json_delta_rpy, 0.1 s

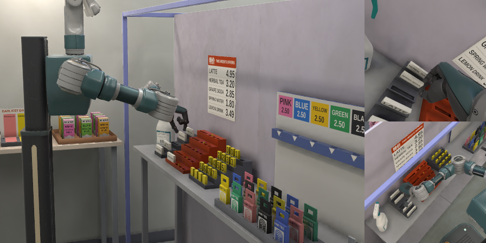R 480 276 121, 18 4 -98, 96 21 19, 10, tips 15 29 125, 15 64 126, 6 43 74, -10 40 66, -22 39 59. Base. Camera 218 -1996 519, 12 98 -16, 99 -12 0

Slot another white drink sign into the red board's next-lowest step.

{"arm": {"position": {"x": 2.6, "y": 8.0, "z": -2.7}}}
